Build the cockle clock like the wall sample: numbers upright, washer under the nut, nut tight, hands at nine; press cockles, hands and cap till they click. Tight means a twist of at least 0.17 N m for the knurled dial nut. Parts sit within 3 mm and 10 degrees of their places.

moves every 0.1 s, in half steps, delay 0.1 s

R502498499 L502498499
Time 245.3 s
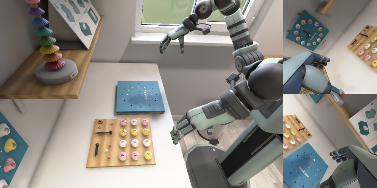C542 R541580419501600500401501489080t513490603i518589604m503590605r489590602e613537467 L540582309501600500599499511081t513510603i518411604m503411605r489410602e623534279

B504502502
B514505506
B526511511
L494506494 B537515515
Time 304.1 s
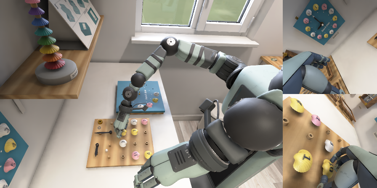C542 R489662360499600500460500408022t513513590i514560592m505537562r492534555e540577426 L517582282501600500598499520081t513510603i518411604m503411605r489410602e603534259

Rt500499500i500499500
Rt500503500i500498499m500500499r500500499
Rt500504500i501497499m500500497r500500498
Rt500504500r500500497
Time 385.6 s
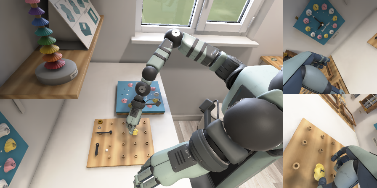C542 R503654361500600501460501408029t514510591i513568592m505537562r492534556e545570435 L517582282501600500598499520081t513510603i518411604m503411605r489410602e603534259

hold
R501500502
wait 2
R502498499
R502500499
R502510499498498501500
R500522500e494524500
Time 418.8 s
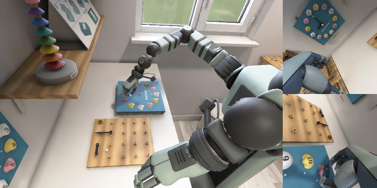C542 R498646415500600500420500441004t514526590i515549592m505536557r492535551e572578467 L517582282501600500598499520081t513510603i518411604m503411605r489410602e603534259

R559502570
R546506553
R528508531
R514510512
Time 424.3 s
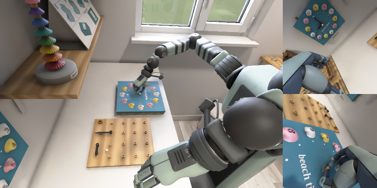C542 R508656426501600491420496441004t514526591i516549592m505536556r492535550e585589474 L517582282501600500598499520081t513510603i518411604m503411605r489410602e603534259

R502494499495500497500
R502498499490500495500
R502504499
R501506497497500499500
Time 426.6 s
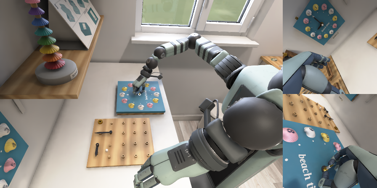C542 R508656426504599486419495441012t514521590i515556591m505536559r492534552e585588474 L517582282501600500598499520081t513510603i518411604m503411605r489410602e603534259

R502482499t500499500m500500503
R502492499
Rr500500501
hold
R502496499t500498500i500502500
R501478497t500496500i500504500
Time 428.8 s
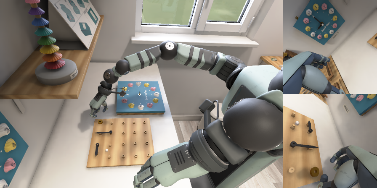C542 R458653376502600497433499425020t514517590i514563592m505536562r492534555e537582416 L517582281501600500598499520081t513510603i518411604m503411605r489410602e603534259

R503524501503492503500
R503510501503496501500
R503502501
hold
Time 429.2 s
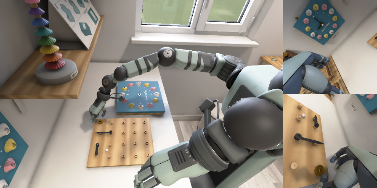C542 R457658376500600500437500422020t514517590i514563592m505536562r492534555e536585414 L517582282501600500598499520081t513510603i518411604m503411605r489410602e603534259

hold
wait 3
R504498501
R505498503
hold
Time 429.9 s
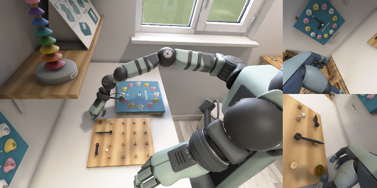C542 R458658376500600500437500422020t514517590i514563592m505536562r492534555e536585415 L517582281501600500598499520081t513510603i518411604m503411605r489410602e603534259

hold
hold
R502510499
R504522499
R504526499
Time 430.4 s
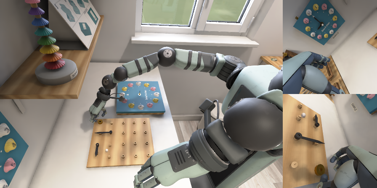C542 R458660376501600500437501422020t514517590i514563592m505536562r492534555e536586414 L517582282501600500598499520081t513510603i518411604m503411605r489410602e603534259

R502522499499500503500
R504516499
R504510501
hold
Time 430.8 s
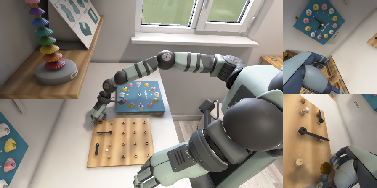C542 R458664376499600500437499422020t514517590i514563592m505536562r492534555e536589414 L517582282501600500598499520081t513510603i518411604m503411605r489410602e603534259

hold
hold
Rt500503500i500496500
Rt500505500i500495500
Ri500495500
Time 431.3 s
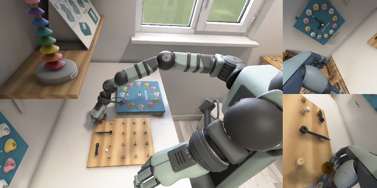C542 R458664376500600500437499422017t514519590i514560592m505536562r492534555e536589414 L517582282501600500598499520081t513510603i518411604m503411605r489410602e603534259

Ri500495500
Ri501495500
Rt501502500i501495500
Rt500499499i500499499
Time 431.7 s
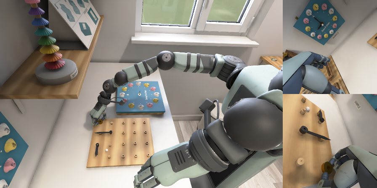C542 R458664376500600500437499422012t514521591i515555592m505536562r492534555e536589414 L517582282501600500598499520081t513510603i518411604m503411605r489410602e603534259

Rt500502499i500497498m500500498r500500498
Rt500504498i500496497m500500497
Rr500500497
Rt501506498i501494498m500500497
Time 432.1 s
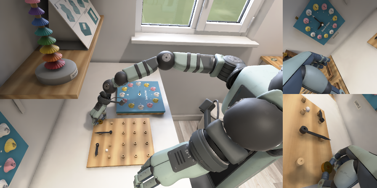C542 R458664376500600500437500422011t514522590i515555591m505536560r492534553e536589414 L517582282501600500598499520081t513510603i518411604m503411605r489410602e603534259

R504496499m500500497r500500498
R504492499r500500498
R503488501t500505498i501493498m500500497r500500498
R503480501r500500498
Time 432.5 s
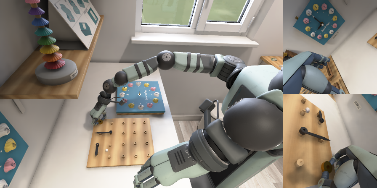C542 R458663376500600500437500422010t515523590i514555592m506536556r492534550e536588414 L517582282501600500598499520081t513510603i518411604m503411605r489410602e603534259

R503472501m500500497r500500498
R504456501500496500500
R507438502500488500500
R520430517500480500500m500501499r500501499
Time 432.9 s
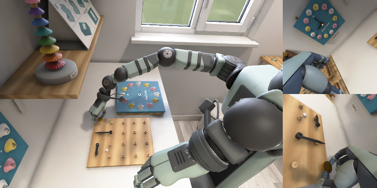C542 R458655376500600500440499420010t515523590i514555592m506536554r492534549e536583415 L517582282501600500598499520081t513510603i518411604m503411605r489410602e603534259

R542438539502470499500
R560456557502464499500
R569480568500464500500i501493497r500501499
R573496574500464500500e531482572
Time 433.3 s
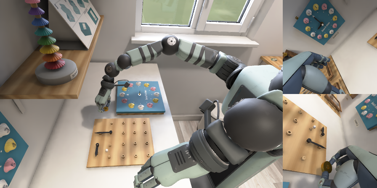C542 R469645387500600500461500408011t515523590i514555592m506537553r492535548e541572428 L517582282501600500598499520081t513510603i518411604m503411605r489410602e603534259

R575500573500462500500
R574498571500462500500
R574498571500462500500
R576498570502464499500
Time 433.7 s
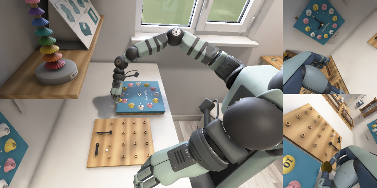C542 R484646402499600500487500401011t515523590i514555592m506537553r492536547e549568441 L517582282501600500598499520081t513510603i518411604m503411605r489410602e603534259

R576498570502464499500
R574498571501462497500
R573500572499462498500
R566500565500464500500
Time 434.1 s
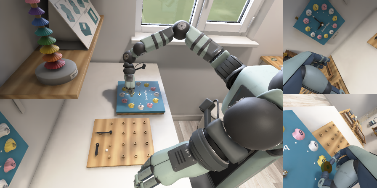C542 R500646417500600499515500401011t515523590i514555592m506537553r492536547e556563448 L517582282501600500598499520081t513510603i518411604m503411605r489410602e603534259

R556502554502464499500
R538506534502464499500
R520510517502462499500
R508508504502470499500
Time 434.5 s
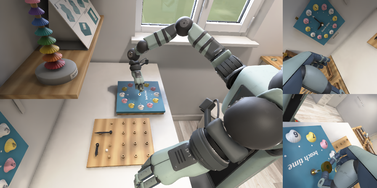C542 R508648425500600500543500410011t515523590i514555592m506537553r492536547e556560446 L517582282501600500598499520081t513510603i518411604m503411605r489410602e603534259

R504502499
hold
R504498501500500500500
hold
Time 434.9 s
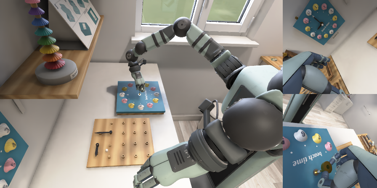C542 R509648426500600500546500411011t515523590i514555592m506537553r492536547e555560445 L517582282501600500598499520081t513510603i518411604m503411605r489410602e603534259

hold
hold
R501498497
hold
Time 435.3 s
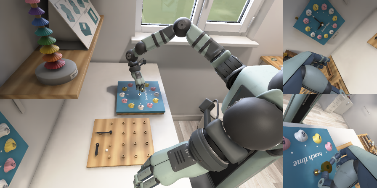C542 R508648425500600500546500411011t515523590i514555592m506537553r492536547e555560444 L517582282501600500598499520081t513510603i518411604m503411605r489410602e603534259

R501498497
hold
R501498497
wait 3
R499500498
R497502497499500498500
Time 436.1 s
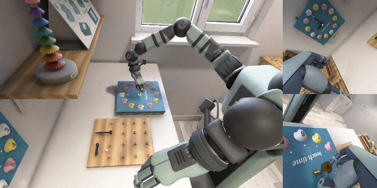C542 R508648425500600500546500411011t515523590i514555592m506537553r492536547e554560444 L517582282501600500598499520081t513510603i518411604m503411605r489410602e603534259

R499506496
R502508499t499505498
R502508499
R502510499
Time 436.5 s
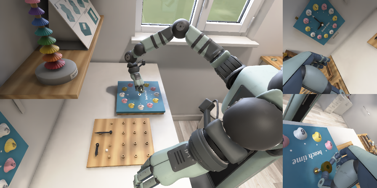C542 R508650425501600500546499411010t514523591i514555592m506537553r492536547e553562444 L517582282501600500598499520081t513510603i518411604m503411605r489410602e603534259

R502510499
R502510499
R502510499
R502510499
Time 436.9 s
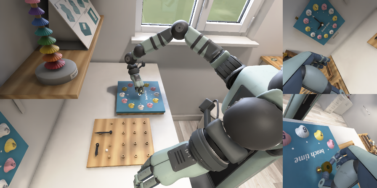C542 R507653425501600500546499411010t514523591i514555592m506537553r492536547e552563444 L517582282501600500598499520081t513510603i518411604m503411605r489410602e603534259

R504508499
R503508497
R501508497
R502508499
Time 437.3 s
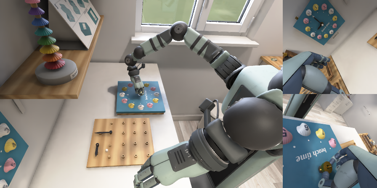C542 R507655425501600500546499411010t514523591i514555592m506537553r492536547e552565444 L517582282501600500598499520081t513510603i518411604m503411605r489410602e603534259

R502508499
R502508499
R502498499
hold
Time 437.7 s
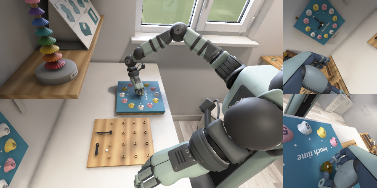C542 R507656425501600500546499411010t514523590i515555592m506537553r492536547e551566444 L518582282501600500598499520081t513510603i518411604m503411605r489410602e603534259

hold
R504498499
hold
hold
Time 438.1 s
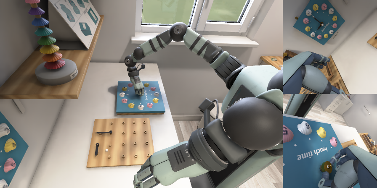C542 R508656425501600500546499411010t514523591i515554592m506537553r492536547e552565444 L517582282501600500598499520081t513510603i518411604m503411605r489410602e603534259

hold
R502496499
R502494499
R504494501497500503500
R504496501495500504500
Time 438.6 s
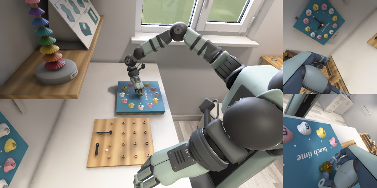C542 R507655425500600499546499411010t514523591i515554592m506537553r492536547e552565444 L517582282501600500598499520081t513510603i518411604m503411605r489410602e603534259

R504502501495500504500
R502506499
R502508499
R502498499
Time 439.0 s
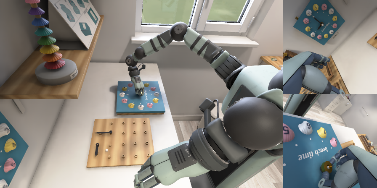C542 R508656425499600496546498411010t514523590i515555592m506537553r492536547e553566445 L518582282501600500598499520081t513510603i518411604m503411605r489410602e603534259

hold
hold
hold
hold
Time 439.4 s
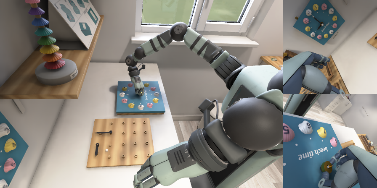C542 R508656425499600497546498411010t514523591i515554592m506537553r492536547e553566445 L517582282501600500598499520081t513510603i518411604m503411605r489410602e603534259

hold
hold
R504496499
R504494499
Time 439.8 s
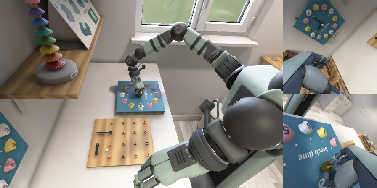C542 R508655425499600497546498411010t514523591i515554592m506537553r492536547e553566445 L517582282501600500598499520081t513510603i518411604m503411605r489410602e603534259

hold
hold
R502500499
R502504499
R502508499
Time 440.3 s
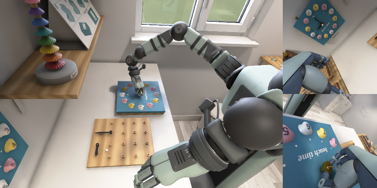C542 R508656425499600497546498411010t514523591i515554592m506537553r492536547e553566445 L517582282501600500598499520081t513510603i518411604m503411605r489410602e603534259

R502498499
hold
Rt501506498i501492497
hold
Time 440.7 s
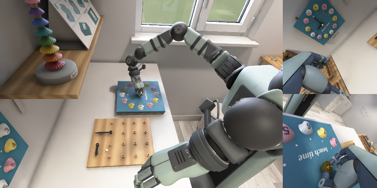C542 R508656425499600497546498411010t513523590i515554591m506537553r492536547e553566445 L517582282501600500598499520081t513510603i518411604m503411605r489410602e603534259

hold
hold
hold
R502496499
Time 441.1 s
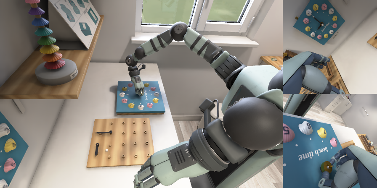C542 R508656425499600497546498411009t514523590i515554592m506537553r492536547e553566445 L517582282501600500598499520081t513510603i518411604m503411605r489410602e603534259

hold
R501494497499500498500
R501496497497500497500
R501500497497500497500
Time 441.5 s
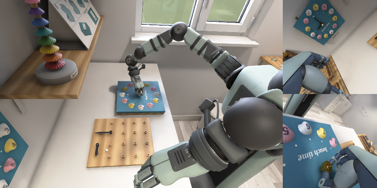C542 R508655425500600495546496411009t514523590i515553592m506537553r492536547e553566445 L517582282501600500598499520081t513510603i518411604m503411605r489410602e603534259

R502506499
R501506497
R503508497
hold
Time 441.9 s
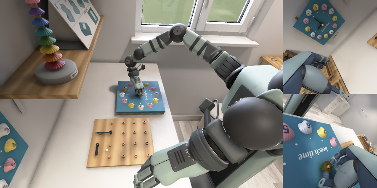C542 R507657425501600495546495412009t514523590i515553591m506537553r492536547e552568445 L517582282501600500598499520081t513510603i518411604m503411605r489410602e603534259

R504498499
hold
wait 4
R504498499499512498500
R502498499499526498500t502508497i502491496
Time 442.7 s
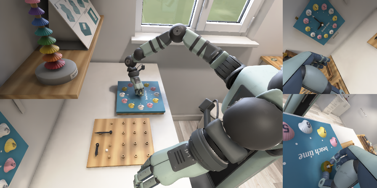C542 R507657425501600495543495410009t513523591i515553592m506537553r492536547e552568446 L517582282501600500598499520081t513510603i518411604m503411605r489410602e603534259

R502498499499544498500t502509496
R504498501501562497500
R504498501501584496500i501491495
R504498501501602496500
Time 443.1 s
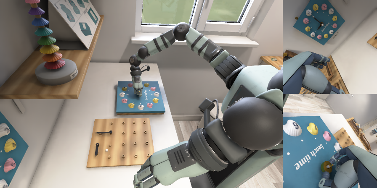C542 R507657425501600495501495400009t513524590i515553591m506537553r492536547e562569457 L517582282501600500598499520081t513510603i518411604m503411605r489410602e603534259

R504498501501612496500
R504498501501612496500e587554565
R506498498500612494500
R505496496500614494500
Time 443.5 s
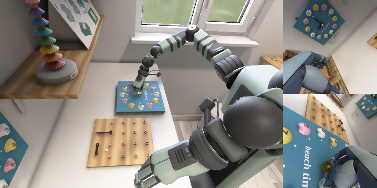C542 R507657426501600495428497431009t513524590i515553591m506537553r492536547e581579472 L518582282501600500598499520081t513510603i518411604m503411605r489410602e603534259

R505496494501610496500
R503496495501604496500e474472485
R503496495501596496500
R500496494501588496500
